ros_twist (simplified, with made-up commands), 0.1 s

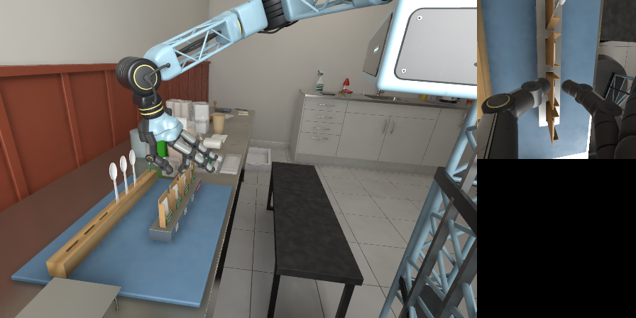R 625 -55 166, -12 -30 -95, -95 -25 20, 16, tips 0 -21 176, 30 117 164, 0 18 178, -30 119 161. Base. Camera 200 513 482, 34 -86 -37, -92 -39 7

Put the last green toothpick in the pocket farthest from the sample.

twist: {linear: {x: 0.162, y: -0.090, z: 0.097}, angular: {x: 0.01, y: -0.06, z: 0.00}}
gripper: {position: 0.018}
thumb: {thumb_x: 0.000, thumb_y: 0.000, thumb_z: 0.000}
index: {index_x: 0.000, index_y: 0.000, index_z: 0.000}
middle: {middle_x: 0.000, middle_y: 0.000, middle_z: 0.000}
ring: {ring_x: 0.000, ring_y: 0.000, ring_z: 0.000}
cmd_vel: {linear: {x: 0.000, y: 0.000}, angular: {z: 0.00}}
